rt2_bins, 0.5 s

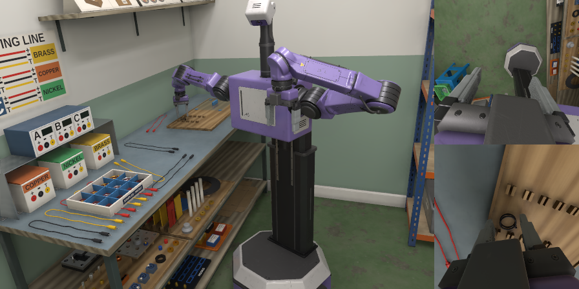R -75 -812 42, 0 0 -100, -79 61 0, 49. L 317 280 301, 0 0 -100, 0 -100 0, 94. Base. Camera 1254 1003 714, -61 -70 -37, -73 68 -8

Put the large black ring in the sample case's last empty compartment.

0 128 129 123 128 128 128 121 128 128 128 128 128 128 0 128 128 128
